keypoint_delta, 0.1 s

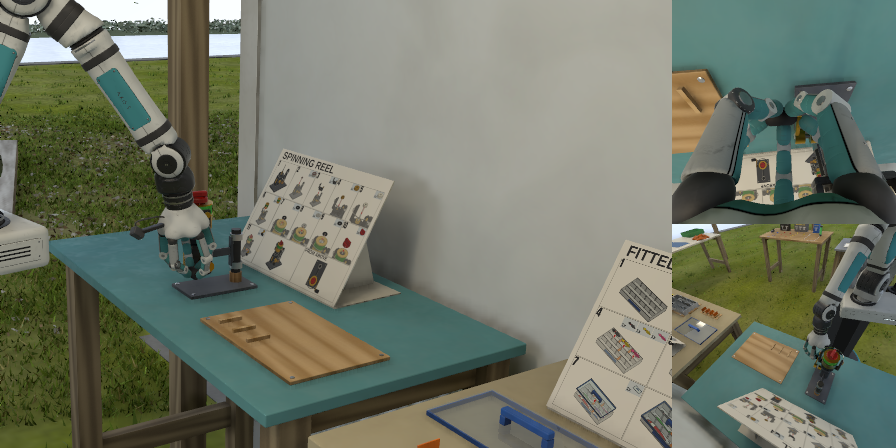R -277 585 1759, 14 98 17, 36 -21 91, 23, tips 0 -16 143, 15 -5 142, 16 21 145, -9 13 142, -25 -9 146. Camera 655, 1 26 97, 100 -4 0

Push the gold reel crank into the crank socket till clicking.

R500500500503496521492501493t499511493i484510488m476471473r513482485l536517470
